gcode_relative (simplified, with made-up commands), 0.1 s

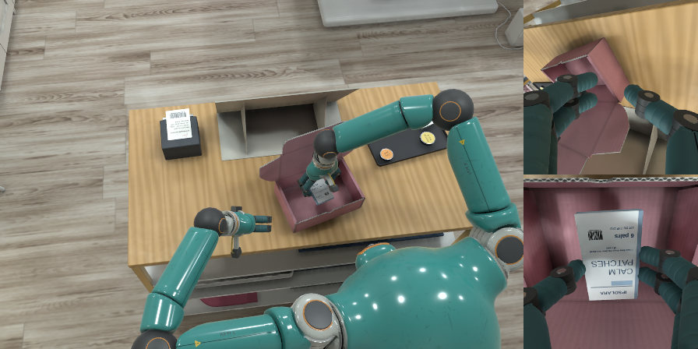R 446 8 929, 0 -2 -100, -4 100 -2, 50, tips 0 -33 145, 12 34 146, -12 34 147. L 374 230 1002, 15 -55 -82, 53 75 -40, 26, tips 0 22 145, 12 -21 147, -12 -21 147. Base. Camera -84 418 2203, 43 -19 -88, -38 -93 1

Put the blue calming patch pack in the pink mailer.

T1 G91 G1 X-0.2 Y3.9 Z-15.5 A0.0 B0.0 C0.0 S35.6
